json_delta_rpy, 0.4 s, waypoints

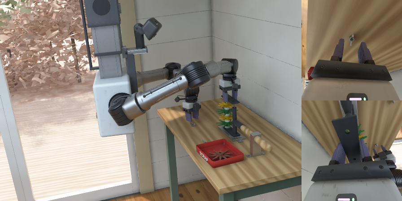R 592 -44 203, 0 0 -100, -99 -17 0, 39. L 414 111 52, 0 1 -100, 84 55 0, 40. Base. Camera 113 -1828 868, 4 94 -33, 99 -7 -10

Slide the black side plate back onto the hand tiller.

{"right": {"position": {"x": 0.7, "y": -1.2, "z": 0.6}, "grip": 0.31}, "left": {"position": {"x": 0.1, "y": -0.5, "z": -3.0}, "rotation": {"roll": -0.4, "pitch": -0.3, "yaw": -0.4}}, "base": {"forward": 0.1, "left": 0.0, "turn_left": 0.0}}
